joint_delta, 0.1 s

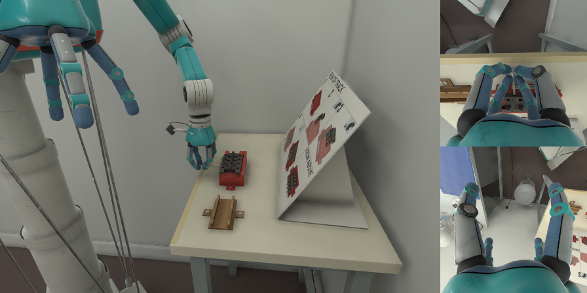R joints 71 5 -63 87 56 -107 -3, 399 44 341, 19 -12 -97, 2 99 -12, 126, tips 0 -73 123, 72 0 123, 0 72 123, -72 0 123. L joints -24 45 -24 110 31 -70 20, 156 386 42, -3 -2 -100, -100 9 3, 10, tips 0 12 123, 14 0 122, 0 -11 122, -11 0 122. Torso joints 663. Base. Camera 724 -9 426, -70 57 -43, 65 76 -5

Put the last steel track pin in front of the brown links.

R500500500499500500500500i500500500 L505500500491504504496490t500497499i496500498m500502499r502500500
